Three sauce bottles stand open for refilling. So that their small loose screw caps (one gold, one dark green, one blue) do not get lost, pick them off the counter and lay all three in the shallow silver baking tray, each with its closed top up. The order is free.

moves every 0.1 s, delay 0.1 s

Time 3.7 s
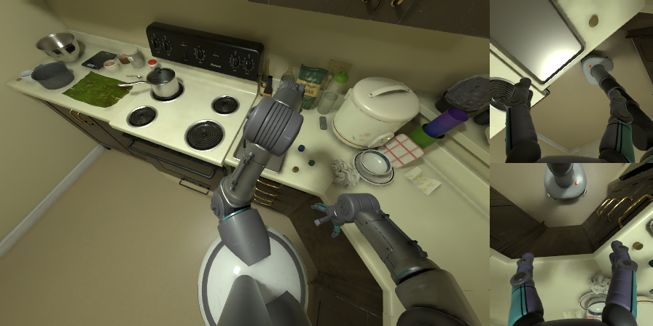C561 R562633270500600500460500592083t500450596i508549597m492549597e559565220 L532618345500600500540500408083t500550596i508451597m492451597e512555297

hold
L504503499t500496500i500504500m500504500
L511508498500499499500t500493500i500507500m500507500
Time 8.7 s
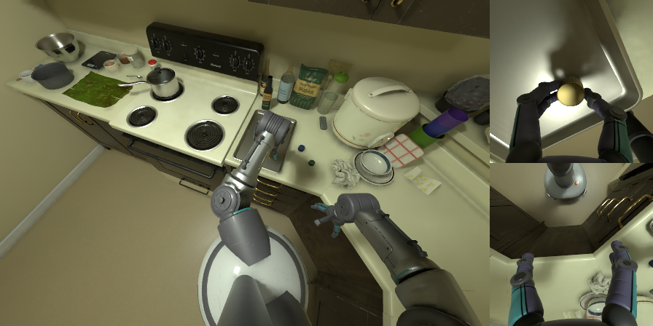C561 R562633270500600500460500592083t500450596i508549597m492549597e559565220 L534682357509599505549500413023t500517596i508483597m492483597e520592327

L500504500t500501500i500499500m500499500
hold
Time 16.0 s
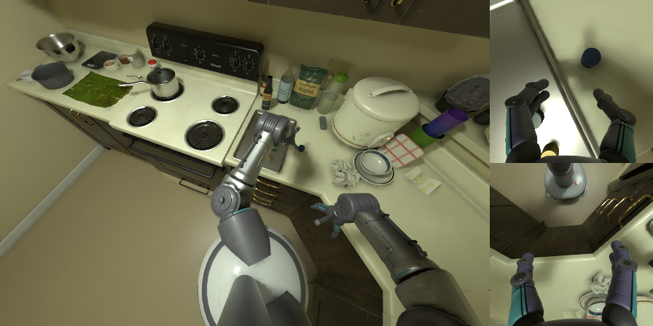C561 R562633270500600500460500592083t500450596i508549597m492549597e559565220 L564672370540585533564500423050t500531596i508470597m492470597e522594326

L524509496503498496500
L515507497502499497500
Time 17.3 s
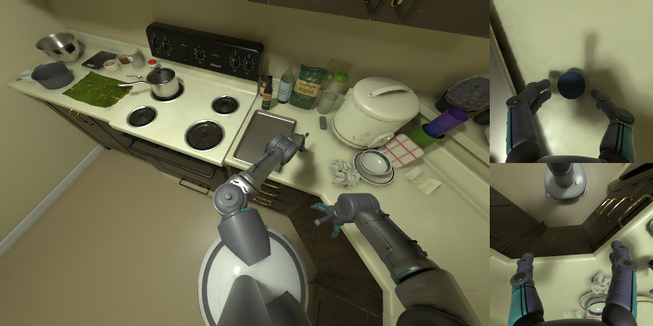C561 R562633270500600500460500592083t500450596i508549597m492549597e559565220 L576683372543583536565500424043t500527596i508473597m492473597e530613322

L502504501t500495500i500505500m500505500
Lt500495500i500505500m500505500
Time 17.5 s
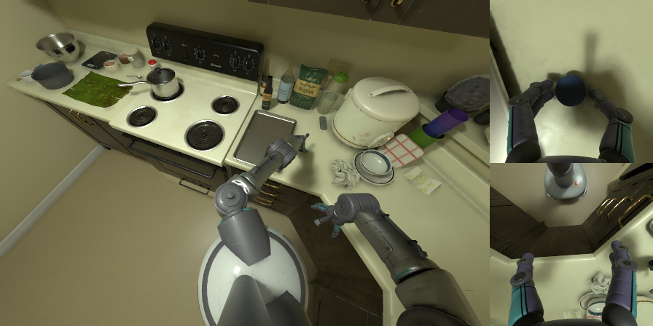C561 R562633270500600500460500592083t500450596i508549597m492549597e559565220 L577685373543583536565500424039t500525596i508475597m492475597e530618321

Lt500495500i500505500m500505500
Lt500495500i500505500m500505500
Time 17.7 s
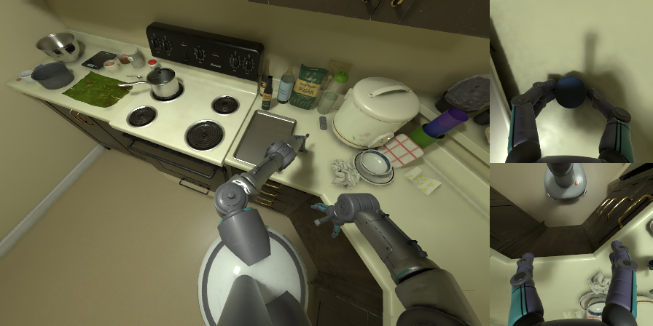C561 R562633270500600500460500592083t500450596i508549597m492549597e559565220 L577685373543583536565499424032t500522596i508478597m492478597e530619321

Lt500499500i500501500m500501500
L500500500t500493498i500504499m500504499
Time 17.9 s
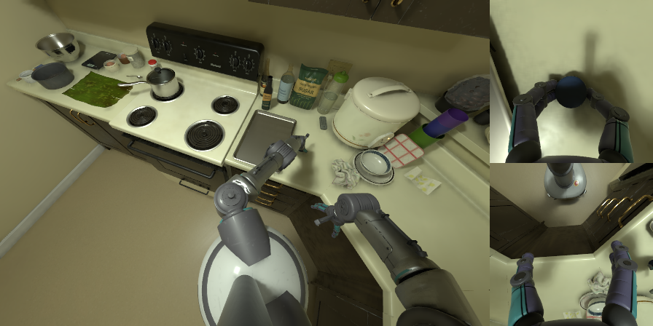C561 R562633270500600500460500592083t500450596i508549597m492549597e559565220 L577685373543583536565500424030t500521596i508480597m492480597e530619321

Lt500488496i500508498m500509498
Lt500485495i500511497m500511497
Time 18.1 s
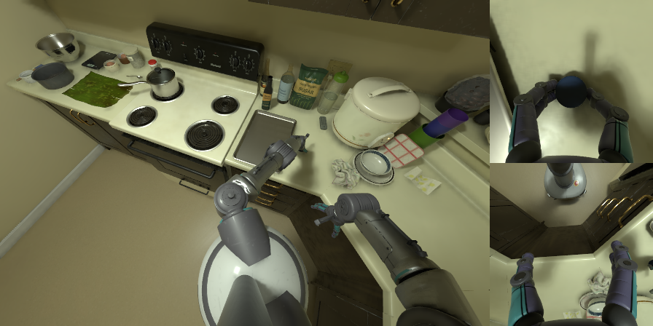C561 R562633270500600500460500592083t500450596i508549597m492549597e559565220 L577685373543583536565500424030t500521596i508480597m492480597e530619321

L499498500
L498491501i500512497m500512497
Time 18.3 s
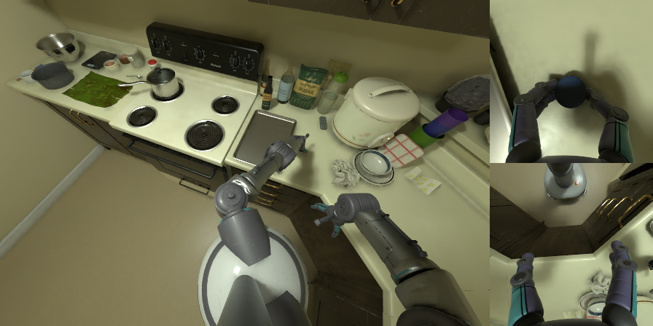C561 R562633270500600500460500592083t500450596i508549597m492549597e559565220 L577685373543583536565500424028t500519595i508480597m492480597e530619321

L494483503
L485477508
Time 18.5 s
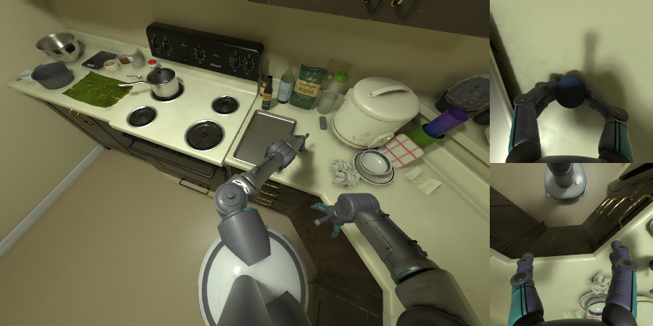C561 R562633270500600500460500592083t500450596i508549597m492549597e559565220 L577684373543583536565500424028t500519596i508480597m492480597e530617321

L474476513
L463481518
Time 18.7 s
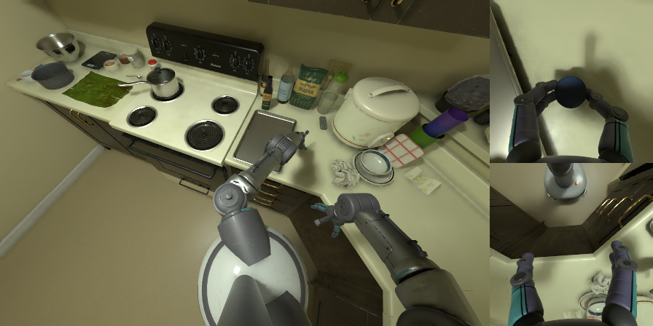C561 R562633270500600500460500592083t500450596i508549597m492549597e559565220 L574679375543582537565500424027t500519596i508481597m492481597e529611323

L456489521
L455499521
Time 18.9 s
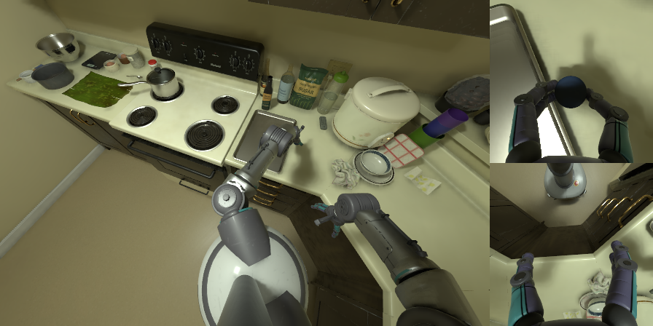C561 R562633270500600500460500592083t500450596i508549597m492549597e559565220 L567675379543582536565500424027t500519596i508481597m492481597e523604327

L457508520
L466516516
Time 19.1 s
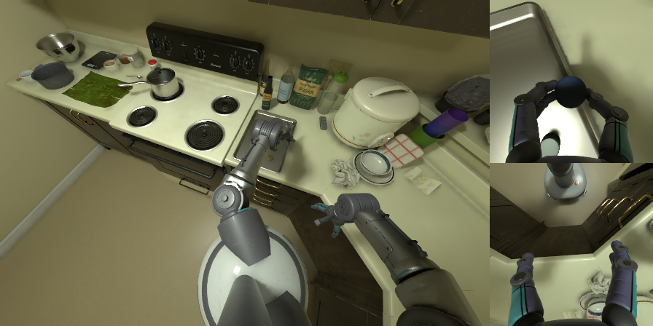C561 R562633270500600500460500592083t500450596i508549597m492549597e559565220 L555675384543582536565499424027t500519596i508481597m492481597e513604333

L477520511
L488518506
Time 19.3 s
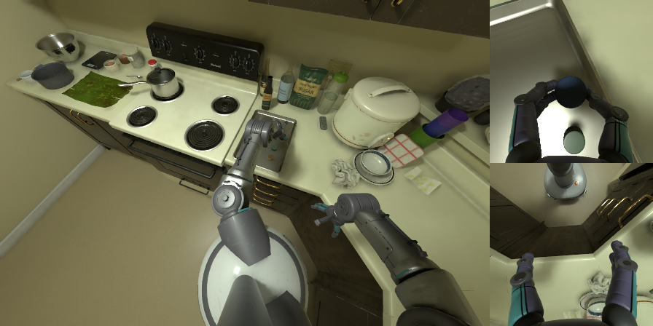C561 R562633270500600500460500592083t500450596i508549597m492549597e559565220 L549678387543583536565499424027t500519596i508481597m492481597e510606334

L495514503t500490497i500508498m500508498
L498509501t500497500i500502500m500502500
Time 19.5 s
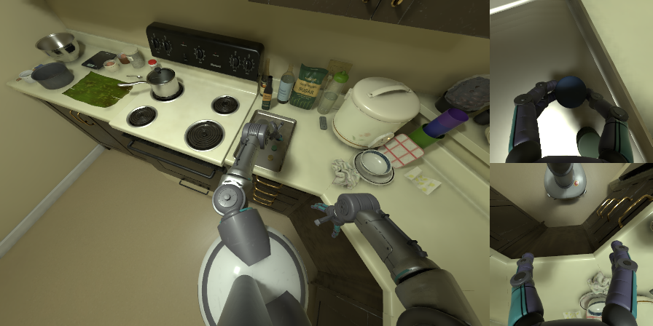C561 R562633270500600500460500592083t500450596i508549597m492549597e559565220 L547682388543583536565500424027t500519596i508481597m492481597e509610335

L499504500t500501500i500499500m500499500
hold
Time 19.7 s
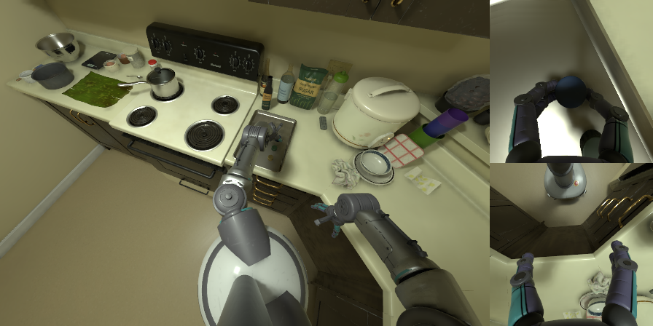C561 R562633270500600500460500592083t500450596i508549597m492549597e559565220 L546684389543583536565500424028t500520596i508480597m492480597e509613335

L500500500i500499500m500499500
Lt500501500i500499500m500499500
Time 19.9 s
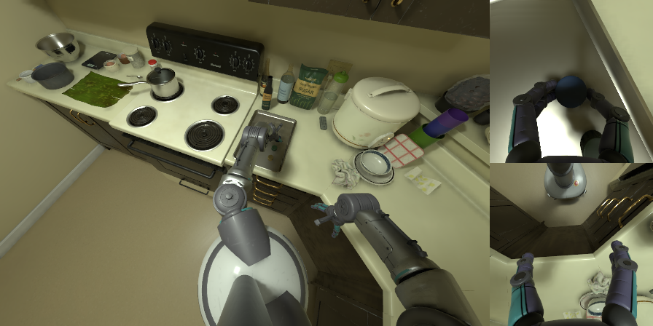C561 R562633270500600500460500592083t500450596i508549597m492549597e559565220 L546684389543583536565500424031t500521596i508479597m492479597e509613335

Lt500503500i500497500m500497500
Lt500508500i500493500m500493500
L500497499t500509500i500492500m500492500
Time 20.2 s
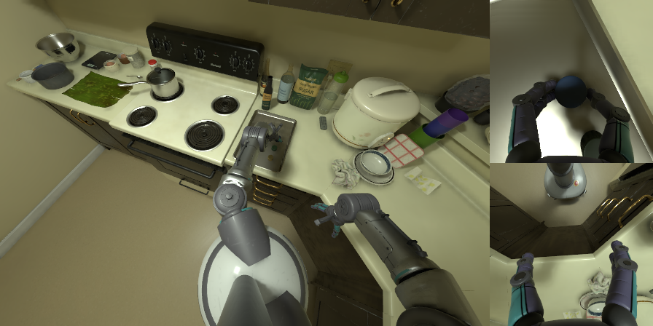C561 R562633270500600500460500592083t500450596i508549597m492549597e559565220 L546684389543583536565500424033t500522596i508478597m492478597e509613335

L500494499t500504500i500497500m500497500
L499485499i500499500m500499500
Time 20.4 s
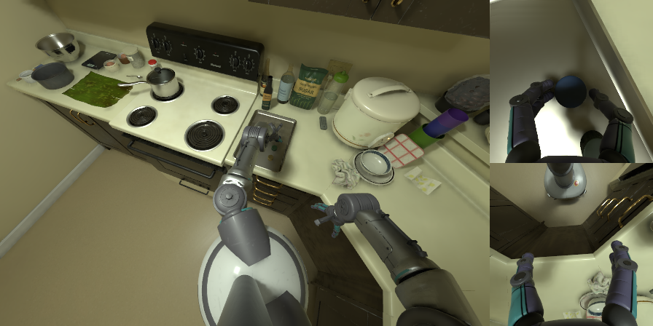C561 R562633270500600500460500592083t500450596i508549597m492549597e559565220 L546684389543583536565500424045t500529596i508472597m492473597e509612335

L499475498t500503500i500497500m500497500
L498465495t500506500i500493500m500493500
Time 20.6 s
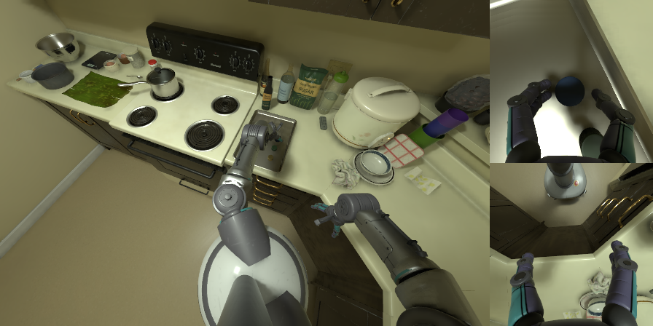C561 R562633270500600500460500592083t500450596i508549597m492549597e559565220 L546681388543583536565500424045t500529596i508472597m492473597e508610335

L496457491t500510500i500490500m500490500
L493457487t500511500i500489500m500489500
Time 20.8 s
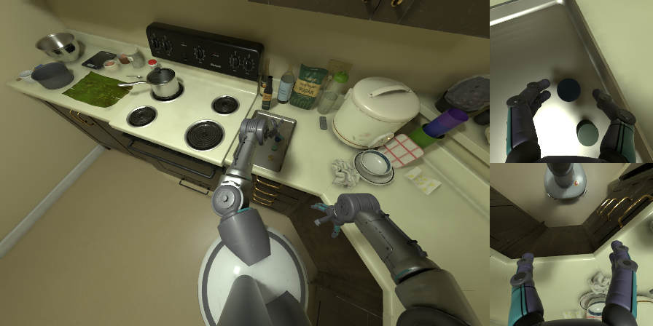C561 R562633270500600500460500592083t500450596i508549597m492549597e559565220 L546674388543583536565499424050t500531596i508470597m492470597e507602335

L491463485t500509500i500491500m500490500
L492472485t500506500
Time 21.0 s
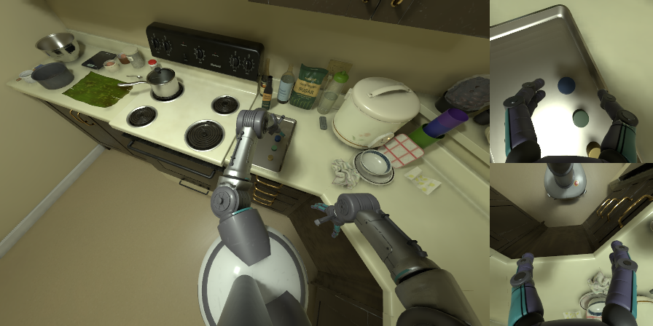C561 R562633270500600500460500592083t500450596i508549597m492549597e559565220 L544663384543583536565500424066t500539596i508462597m492462597e503588333

L494480488
L496488492
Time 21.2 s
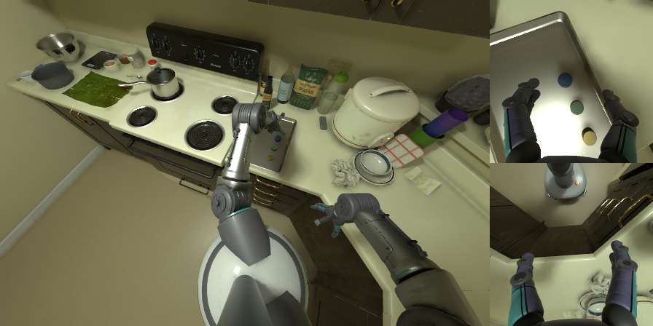C561 R562633270500600500460500592083t500450596i508549597m492549597e559565220 L542659382543582536565499424073t500542596i508459597m492458597e502585332

L498495496
hold
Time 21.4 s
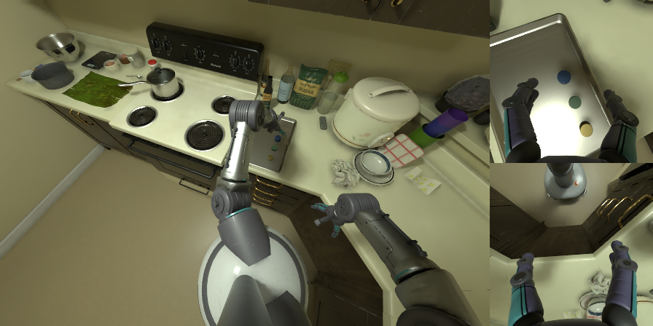C561 R562633270500600500460500592083t500450596i508549597m492549597e559565220 L541656380543583536565499424075t500544596i508458597m492457597e501582331

hold
hold
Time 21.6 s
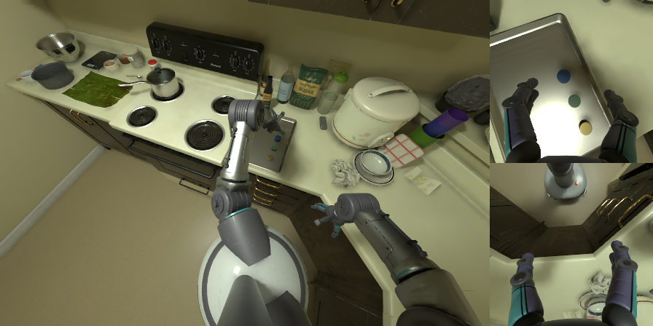C561 R562633270500600500460500592083t500450596i508549597m492549597e559565220 L541656380543583536565499424075t500544596i508458597m492457597e501581331

L500499500
hold
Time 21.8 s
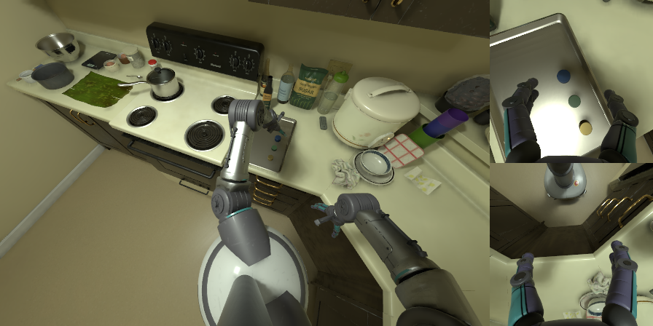C561 R562633270500600500460500592083t500450596i508549597m492549597e559565220 L541656380543583536565499424075t500544596i508458597m492457597e501582331

hold
hold
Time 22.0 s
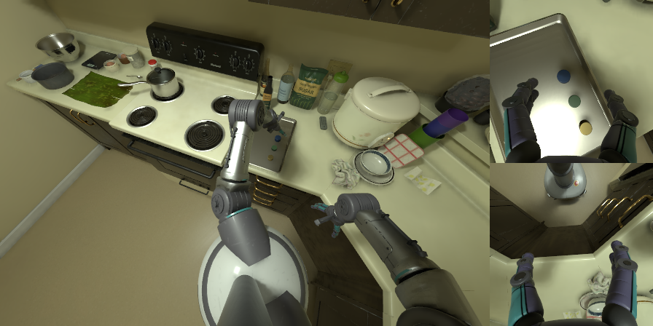C561 R562633270500600500460500592083t500450596i508549597m492549597e559565220 L541656380543583536565499424075t500544596i508458597m492457597e501581331

hold
hold
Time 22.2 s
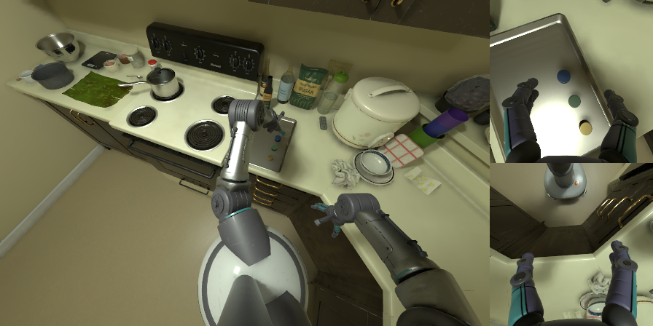C561 R562633270500600500460500592083t500450596i508549597m492549597e559565220 L541656380543583536565499424075t500544596i508458597m492457597e501581331

done
